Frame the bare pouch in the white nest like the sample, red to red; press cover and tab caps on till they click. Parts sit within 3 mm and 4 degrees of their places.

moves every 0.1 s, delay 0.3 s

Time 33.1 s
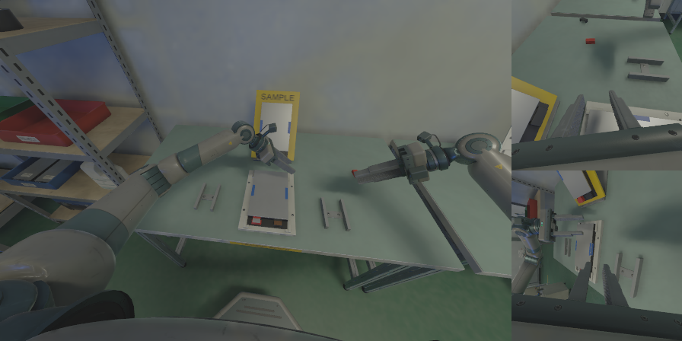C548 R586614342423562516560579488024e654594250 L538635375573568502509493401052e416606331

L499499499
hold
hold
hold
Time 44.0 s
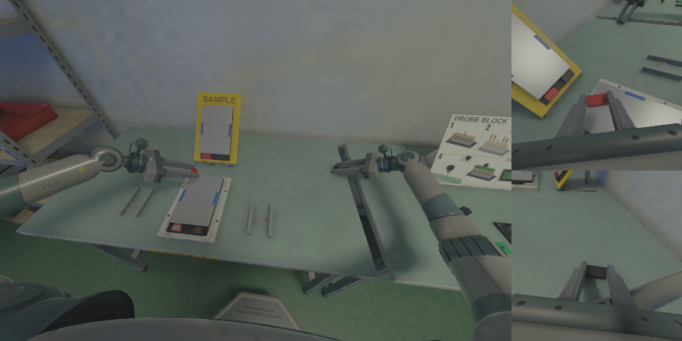C548 R595654391430557543552500585042e630614277 L438629363570562537547500412042e339577272

R509469478512499501500e515506468 L547502507500497501500e520531531
R510476471517498501500 L563502511500496501500
R512481467519498501500 L572502513500496501500
R511483466519499501500 L575501513500495501500
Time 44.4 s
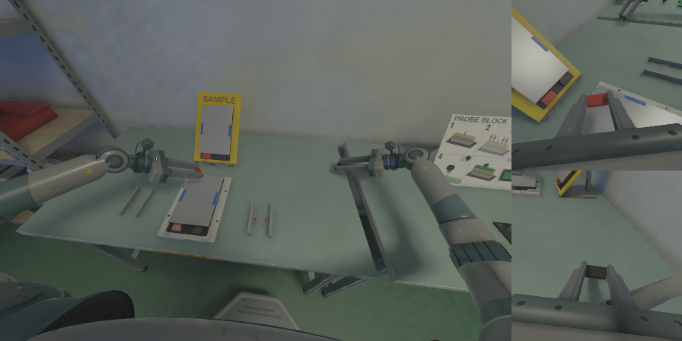C548 R596645388430555546552495585042e634613274 L444630364569562538548500412042e341579274

R509484466517499500500 L575500513499495501500
R506485467515499499500 L575499513499495502500
R504485468512499498500 L575498513500495502500
R501487470510499497500 L575498513500495501500e572531547
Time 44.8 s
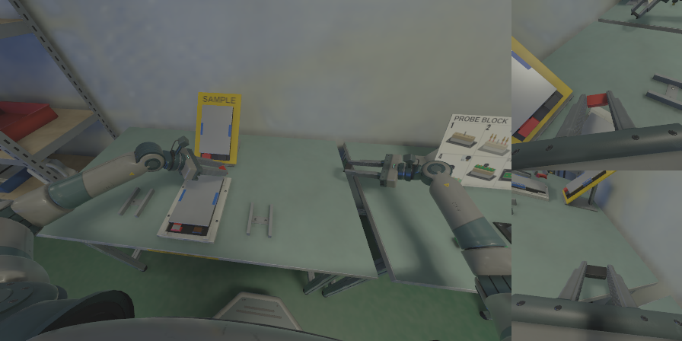C548 R600638377430544556551476583042e639617257 L469631369566563540552500415042e353595290

R498488471508499496500 L575499511500495501500
R495490471505499495500 L574499509499495501500
R493491472502499494500 L574501506499495501500
R491492474500499493500 L574504506499495501500
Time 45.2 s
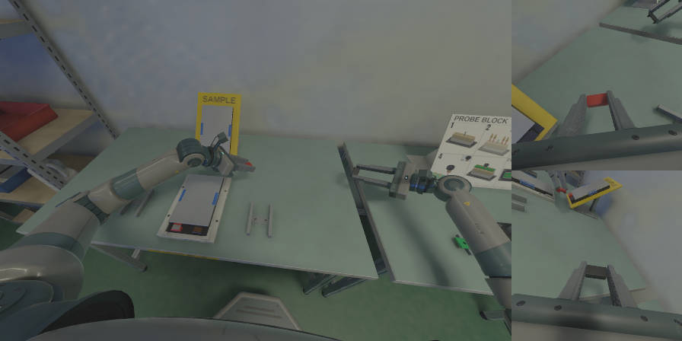C548 R601633366431537562550463578042e642618241 L496631374563565544557500418042e377610307

R488494476498499492500 L572510511500496501500
R486495478496499492500 L570514517500496501500
R484496478494498491500 L570513519500496501500e574501515
R483496478493498491500 L570508517500496501500
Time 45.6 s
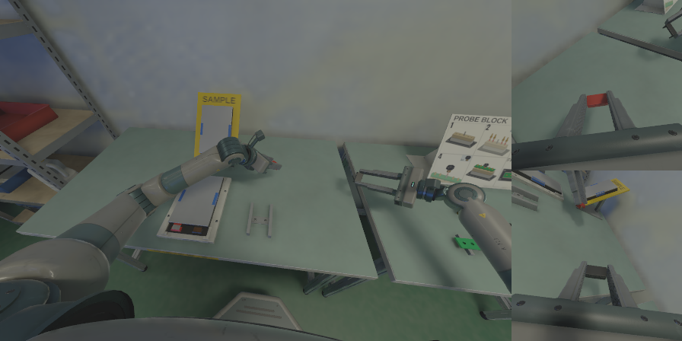C548 R599631356434541562546457578042e646615231 L523632377559566546562499421042e405618320

R484497480493498491500e511480502 L564505513500496501500
R486497483493499492500e508485506 L555503510500496501500
R489498487494499493500 L539502507
R491498491 L525501504500498500500
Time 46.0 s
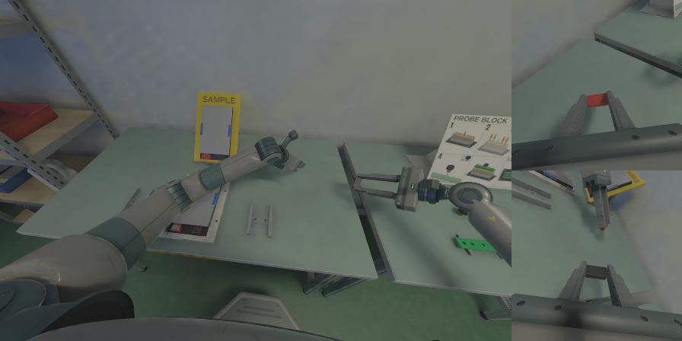C548 R593630349438553558540458581042e652606227 L549637384556568548565500424042e432619325

R494498495498499498500 L511500502
L503500500
hold
hold
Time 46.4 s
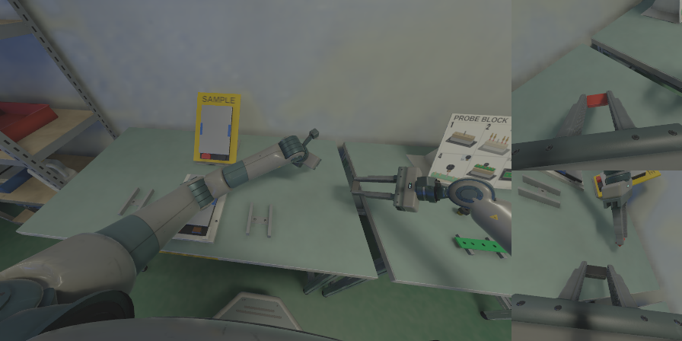C548 R589629345441561554536460584042e654601228 L563637387553568550568501427042e449616327

hold
hold
R498499499 L498499500
L497499500
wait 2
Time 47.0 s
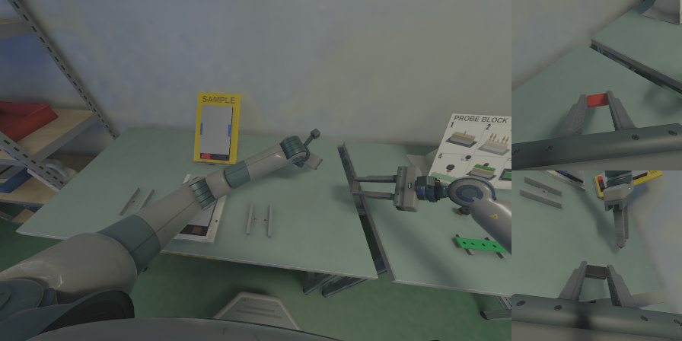C548 R589629345441561553536461585042e654601229 L564637387553568550568500427042e451616327

hold
hold
B495502506
B487505517
B478508530
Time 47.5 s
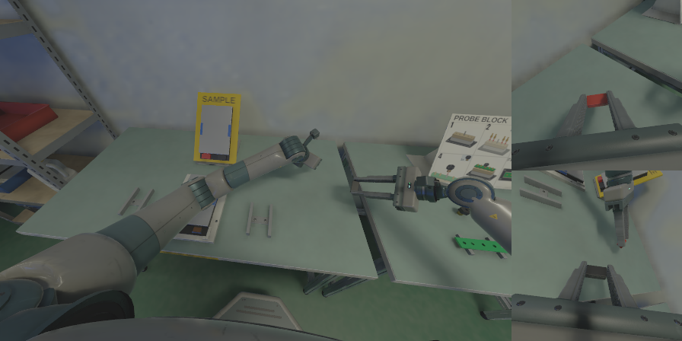C548 R589629345441561553536461585042e654601229 L563637387553568550568500427042e450616327

B470511541
B463513551
B456515560
B451516568
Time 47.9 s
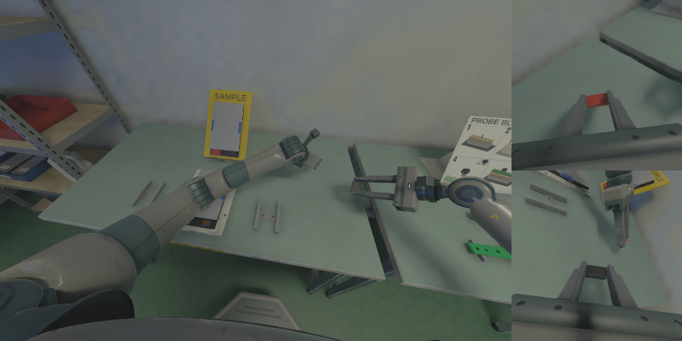C548 R589629344441561553536461585042e654600227 L563638386553568550568500427042e452616328

B447517572
B445517575
B444518576
B445518575
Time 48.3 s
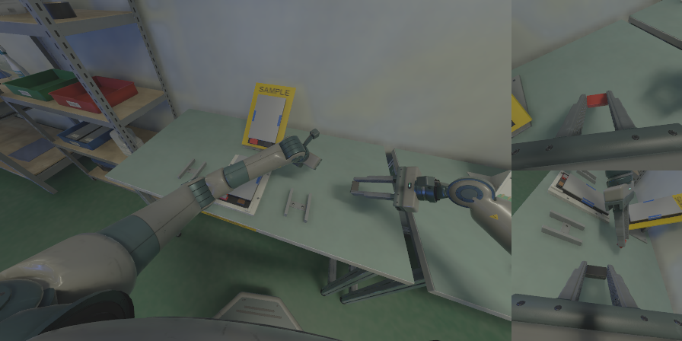C548 R589629344441561553535461585042e656600226 L563637387553568550568500427042e455616330

B448517572
B452515567
B458514559
B464512549
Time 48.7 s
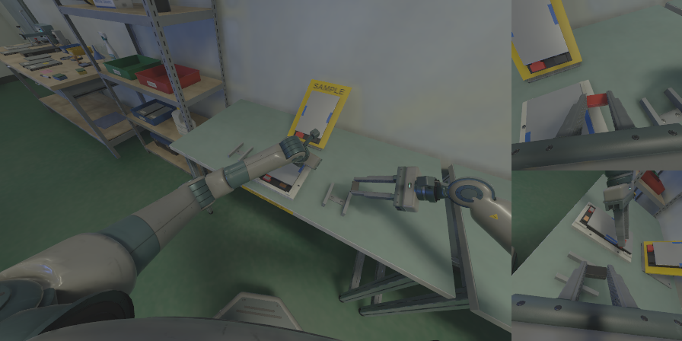C548 R589629345441561553535461585042e656601227 L564637387554568550568500427042e455616331

B472510539
B480507528
B489504516
hold
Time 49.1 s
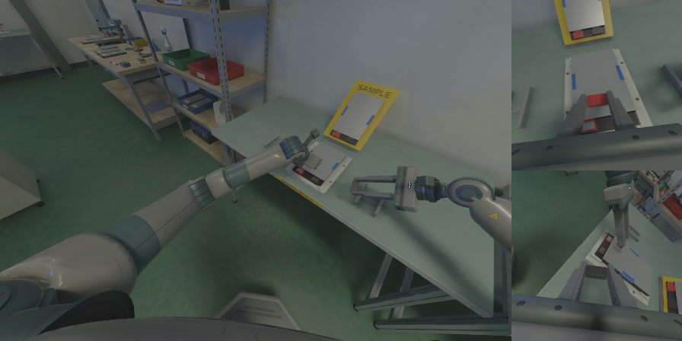C548 R590629345441561553535461585042e656601228 L564637387554568550568500427042e454616329

hold
hold
hold
hold
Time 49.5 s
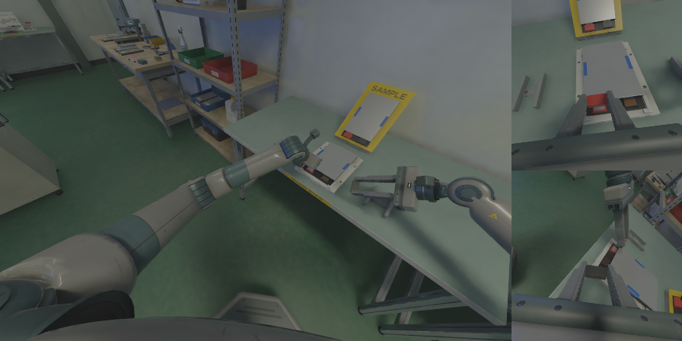C548 R590629345441561553536461585042e654601229 L564637387554568550568500427042e451616327

hold
hold
hold
L499509498
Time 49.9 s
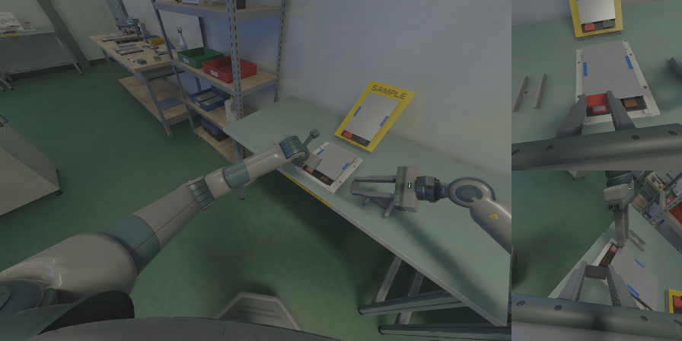C548 R589629345441561553535461585042e654601229 L563637387553568550568500427042e450616327

L498517497
L497521497
L498518499
L499514499
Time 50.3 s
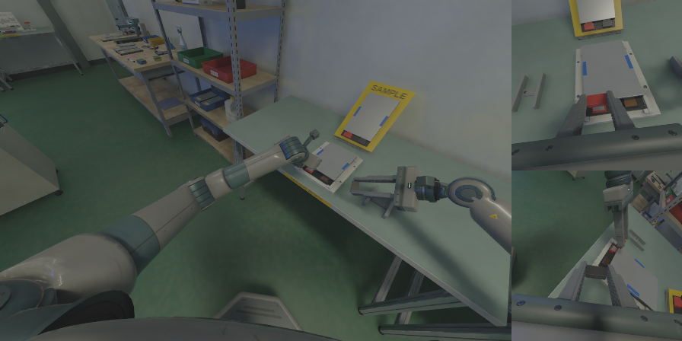C548 R589629345441561553536461585042e654601229 L563639387553568550568500427042e450617326

L499511499
L499508499
L499508499
L499508499
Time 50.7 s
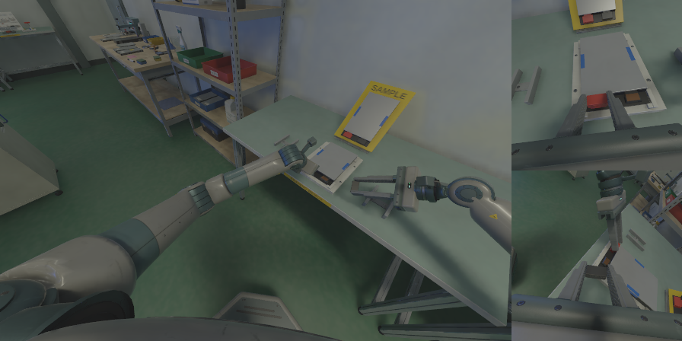C548 R589629345441561553535461585042e654601229 L563646387553568550568500427042e449620324

L499508499
L499508499
L499511499
L499512499
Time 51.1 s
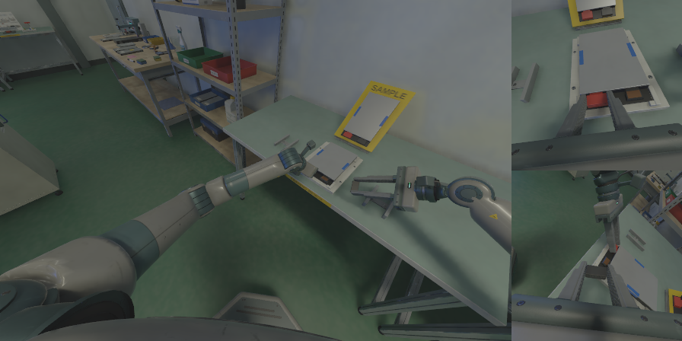C548 R589629345441561553536461585042e654601229 L563649387553568550568500427042e449621323

hold
L499508499
L499504499
L499500499
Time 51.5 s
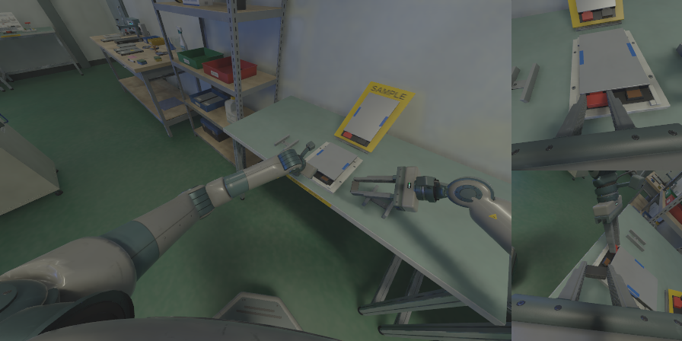C548 R589629345441561553535461585042e654601230 L563650387554567551568501427042e450622323

L499497499
hold
hold
hold
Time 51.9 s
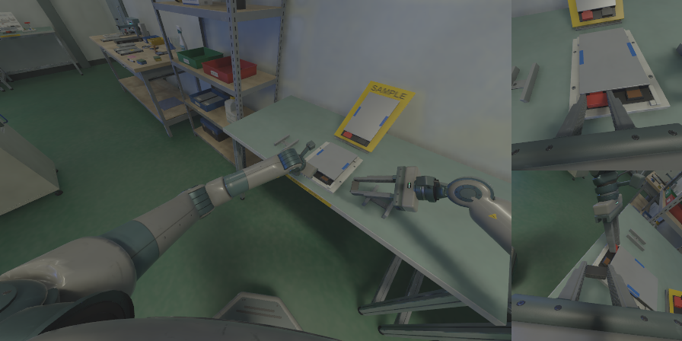C548 R589629345441561553536461585042e654601229 L563649387553568550568501427042e449622323

L499497499500500500510
hold
L499498499
hold
L499496499
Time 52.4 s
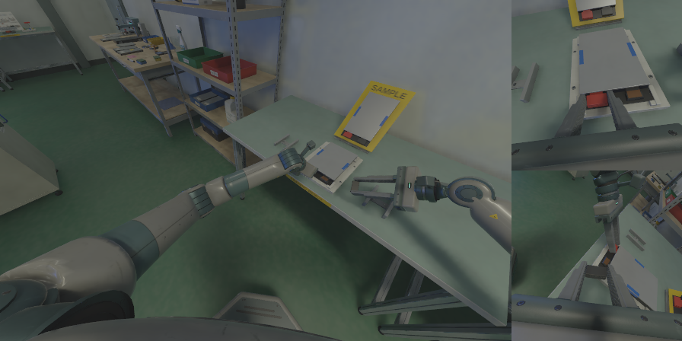C548 R589629345441561553536461585042e654601229 L563649387553568550568501427052e449621323

L499490499
R498501499499501499500 L493482498500500499500
R496505500498503497500 L484473497499500499500
R492510502496507494500 L468469494498500497500
R488515504493511491500 L451468491497499496500
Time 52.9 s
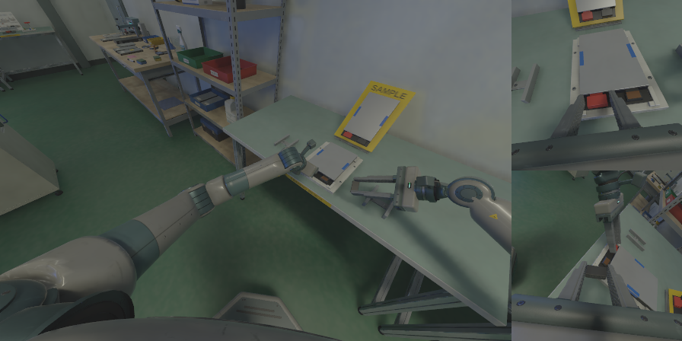C548 R589629345441561553536461585042e654601229 L563648386553568550568500427052e449621323

R487514506491516489500 L438473488497499495500
R487509507490519488500 L432477487497499495500
R490504508490522488500 L429487487496499495500
R491501508491524489500 L429500486496499495500
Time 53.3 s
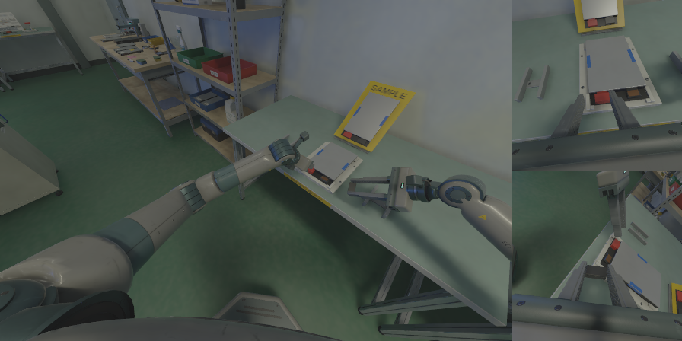C548 R587633346449567554539463584042e653602232 L553638385555568549569497427052e440620325

R492500509492527491500 L428509486495499495500
R492499509493529492500 L428511486495499495500e428501470
R492498511495531493500 L427507486495499495500e428494468
R491498512497532495500e461518554 L427502486496499495500e429488467
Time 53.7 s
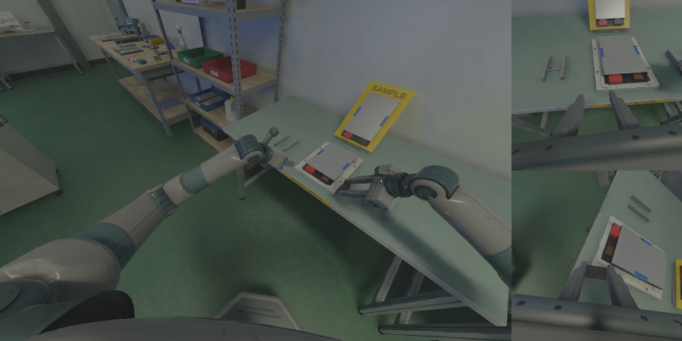C548 R584636348473580554555466576042e648609246 L529632381558566547569490429052e417621321

R490498515501534497500e468505552 L427497486496499495500e430482465
R491498517504535499500e475494549 L427494485495499495500
R491498520508537501500e477488547 L428492485495499495500
R492498522512538503500e477488544 L428492485495499496500
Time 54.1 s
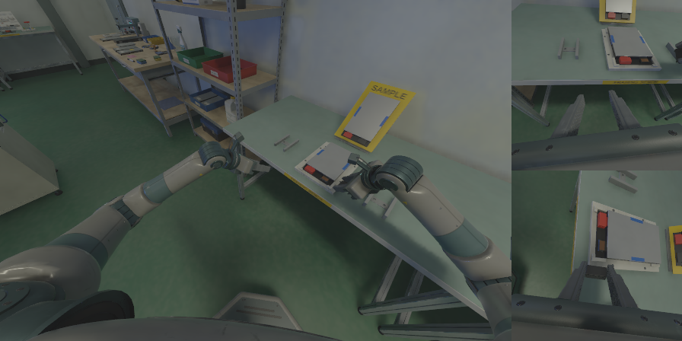C548 R581636353500584554577465554042e636617264 L504636376562565544570481431052e391620309

R493499524516538505500e478487540 L430492486495499496500
R495500523519538507500e481485536 L433493487495499496500
R497502521521537508500e487473536 L438493488496499496500
R499507518523535508500e492462537 L443493489496499496500
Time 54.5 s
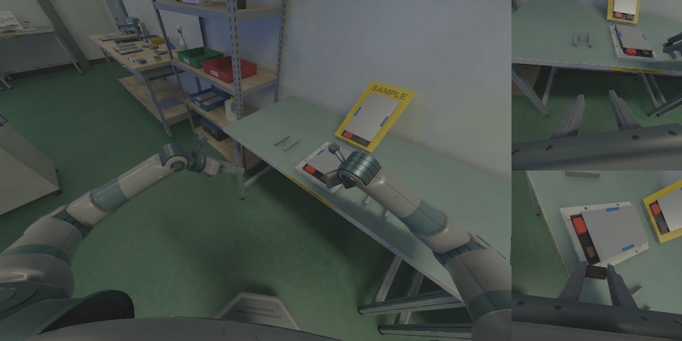C548 R578635360525580554592463511042e627614281 L477633371565563542569473433052e366610295

R502511515524533508500e493458536 L448494490496499497500
R503515510522529508500e490464532 L455495491497500497500
R503514507520524508500e488474525 L464495492497500498500
R503511504514517506500e489484517 L475496494498500498500
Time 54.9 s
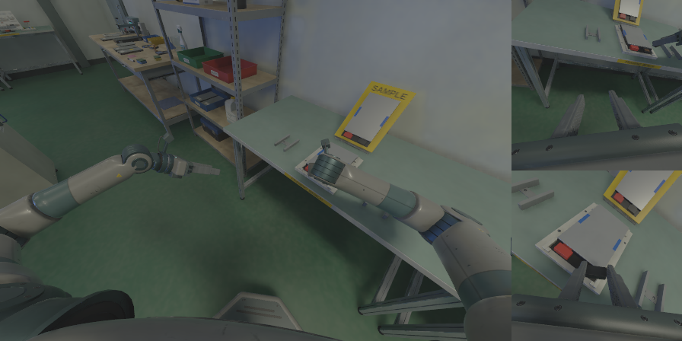C548 R577636368546568557588475460042e622606295 L454631367568562539569466436052e349595280

R502507502509511504500e491492511 L485497496
Re495496506 L493498497
R501501499502502501500
hold
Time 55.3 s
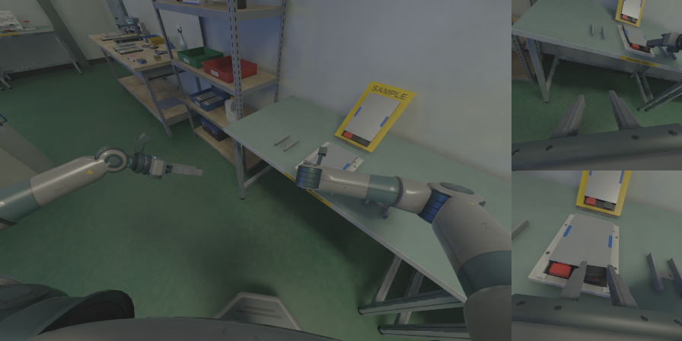C548 R578641372558558557572496431042e618595304 L440630364570562537568461438052e342584271

L501499499
hold
hold
hold
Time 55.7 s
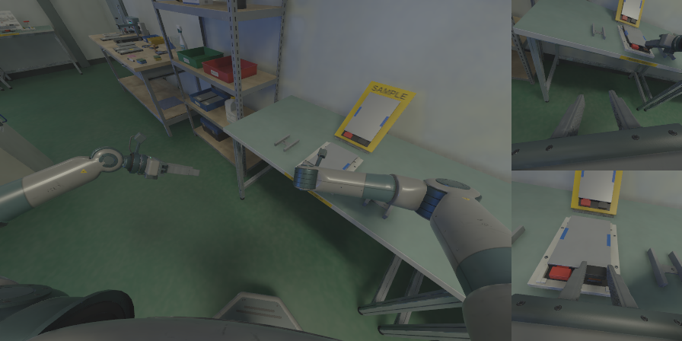C548 R578642372560557556568500427042e617594306 L438629364570561537568461438052e341582270

R501500499 L502499498
L503499498
R502500499
hold
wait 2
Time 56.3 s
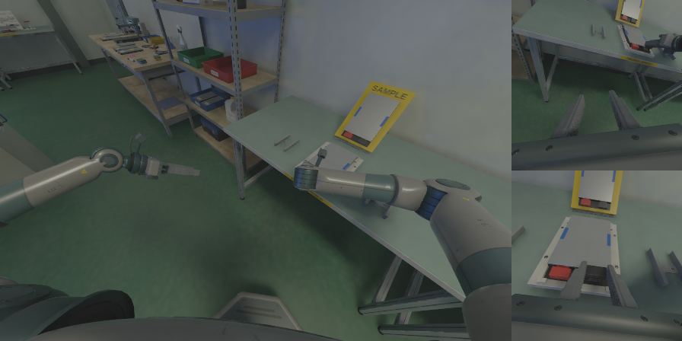C548 R578643372560557556569500427042e617594306 L439629364570561537568461438052e341582270

R500504498
R501509498e498501501
R501512498e498498502
R501510499e498496503
R500509499e498495504
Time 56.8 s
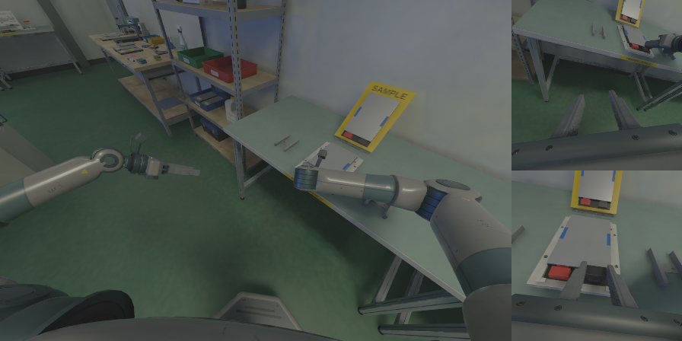C548 R578644372560557556568500427042e617595305 L439629364570561537568461438052e341582271

R500508499e498495504
R500508499e498495504
R501508499e497495504
R500509499e498495504
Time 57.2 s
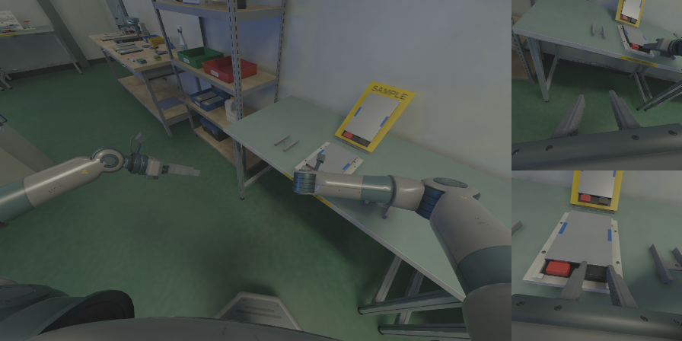C548 R578648372560557556569500427042e617594306 L439630364570561537568461438052e341582271

R500512499499500501500e497496504
R500512499e497496504
Re498495504
R501509498
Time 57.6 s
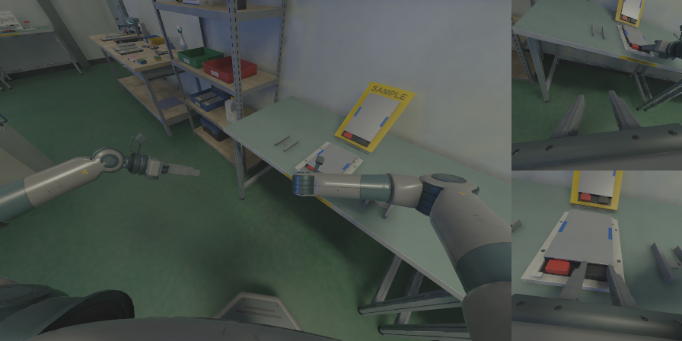C548 R578649373560556557568500427042e616592308 L439630364570561537568461438052e341583271

R501505498e500491504
R501501498e500487505
R501498498e500487505
Re500492503
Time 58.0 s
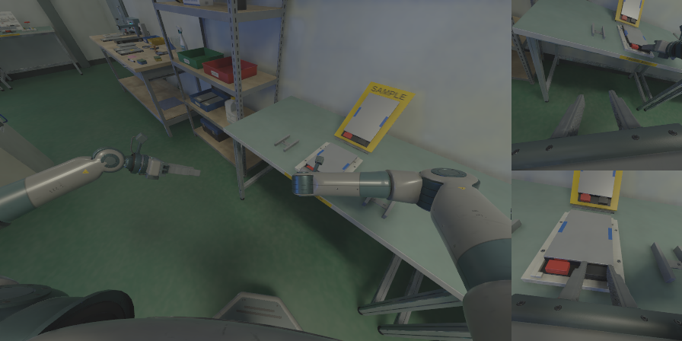C548 R578649373561556557568500427042e616589310 L439630364570561537568461438052e341583272

hold
hold
hold
hold
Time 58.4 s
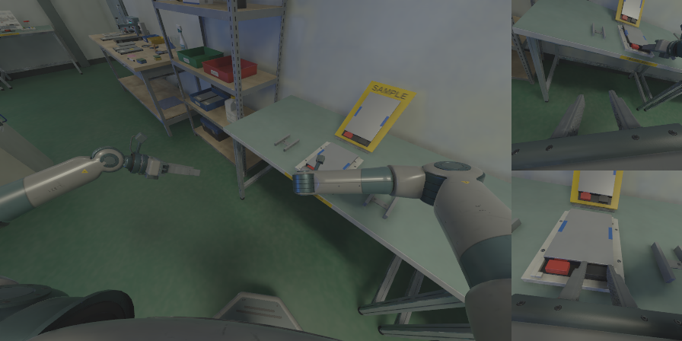C548 R578649372560557556568500427042e615584311 L439629364570561537568461438052e341582270

R500497499500500501510
hold
hold
hold
R501498499
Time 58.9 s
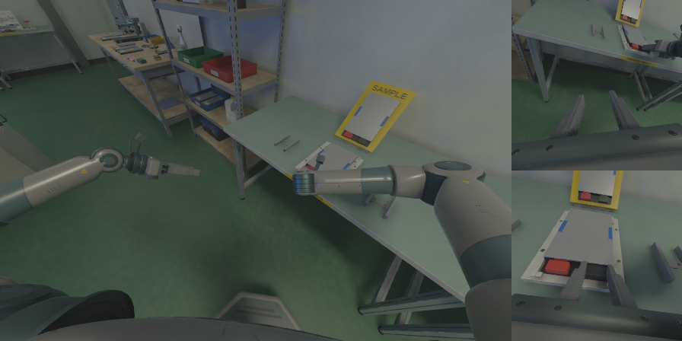C548 R578649372560557556568500427050e615584311 L439629363570561537568461438052e341582270

R501493499e499491503
R504484497e502478505
R510475494e506463506
R522469489e516451501
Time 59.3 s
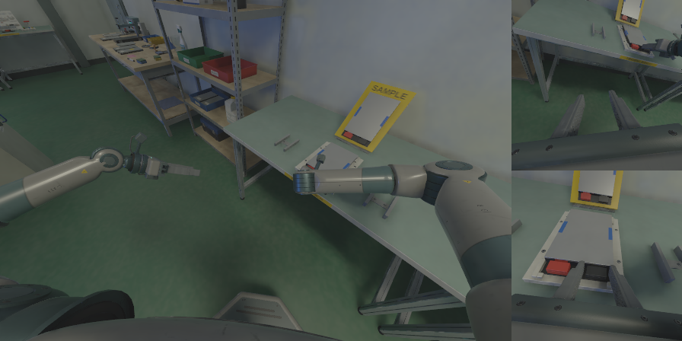C548 R578648372560557556568500427052e616584311 L439629364570561537568461438052e341582270

R537467483e525441493
R549468478e535443481
R555469475e542455469
R552472476e543470464
